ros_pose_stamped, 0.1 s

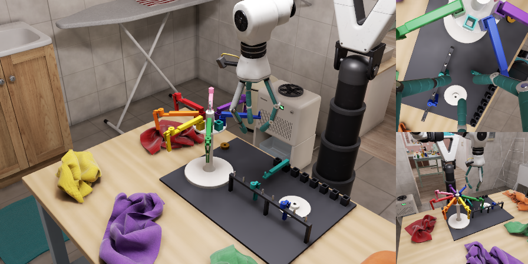R 540 -27 229, -7 2 -100, -98 19 7, 39, tips 0 -26 199, 23 13 200, -22 13 199. Base. Camera 1308 514 803, -61 -58 -54, -69 72 0
pose: {position: {x: 0.5400, y: -0.0266, z: 0.2290}, orientation: {x: 0.635, y: -0.772, z: -0.030, w: 0.019}}
gripper: {position: 0.0394}
thumb: {thumb_x: 0.0000, thumb_y: -0.0261, thumb_z: 0.1992}
index: {index_x: 0.0230, index_y: 0.0134, index_z: 0.1998}
middle: {middle_x: -0.0222, middle_y: 0.0128, middle_z: 0.1995}
base: {forward: 0.0000, left: 0.0000, turn_left: 0.000}

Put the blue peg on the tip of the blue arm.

pose: {position: {x: 0.5583, y: 0.0310, z: 0.1841}, orientation: {x: 0.672, y: -0.741, z: -0.008, w: 0.004}}
gripper: {position: 0.0402}
thumb: {thumb_x: 0.0000, thumb_y: -0.0258, thumb_z: 0.1992}
index: {index_x: 0.0236, index_y: 0.0137, index_z: 0.1999}
middle: {middle_x: -0.0227, middle_y: 0.0136, middle_z: 0.1994}
base: {forward: -0.0001, left: -0.0001, turn_left: 0.000}
